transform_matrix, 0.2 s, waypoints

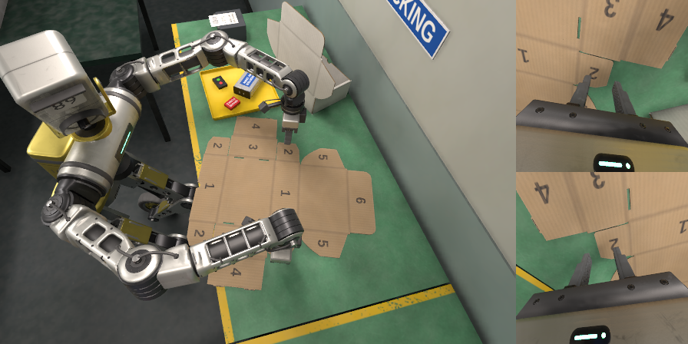R 569 -206 63, 0 9 -100, -1 100 9, 40. L 563 165 64, 0 -9 -100, -2 100 -9, 40. Base. Camera 537 -459 881, -6 50 -86, 99 12 1
right matrix: -1.000 -0.014 0.001 0.569 -0.014 0.995 0.095 -0.206 -0.002 0.095 -0.996 0.063; gripper: 0.040
left matrix: -1.000 -0.016 0.003 0.563 -0.017 0.996 -0.086 0.165 -0.002 -0.086 -0.996 0.064; gripper: 0.040
base: 0.000 0.000 0.000

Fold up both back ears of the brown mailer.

right matrix: -1.000 -0.021 -0.006 0.569 -0.021 0.996 0.085 -0.206 0.004 0.085 -0.996 0.043
left matrix: -1.000 -0.016 0.003 0.561 -0.016 0.996 -0.086 0.167 -0.002 -0.086 -0.996 0.028
